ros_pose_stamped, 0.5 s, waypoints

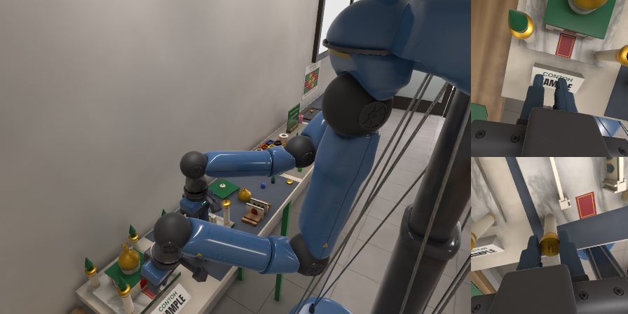R 447 239 120, 0 0 -100, -6 -100 0, 27. L 407 450 123, 34 3 -94, 6 -100 -1, 18. Base. Camera -12 735 754, 48 -72 -50, -84 -55 -1
right_pose: {position: {x: 0.4468, y: 0.2394, z: 0.1198}, orientation: {x: -0.999, y: 0.032, z: 0.001, w: 0.001}}
right_gripper: {position: 0.0267}
left_pose: {position: {x: 0.4068, y: 0.4504, z: 0.1234}, orientation: {x: -0.984, y: -0.031, z: -0.173, w: 0.008}}
left_gripper: {position: 0.0179}
base: {forward: 0.0000, left: 0.0000, turn_left: 0.000}

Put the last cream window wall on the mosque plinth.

right_pose: {position: {x: 0.4471, y: 0.2385, z: 0.1342}, orientation: {x: -0.999, y: 0.032, z: 0.001, w: 0.002}}
right_gripper: {position: 0.0427}
left_pose: {position: {x: 0.4066, y: 0.4423, z: 0.1361}, orientation: {x: -0.984, y: -0.031, z: -0.173, w: 0.008}}
base: {forward: 0.0001, left: 0.0000, turn_left: 0.000}
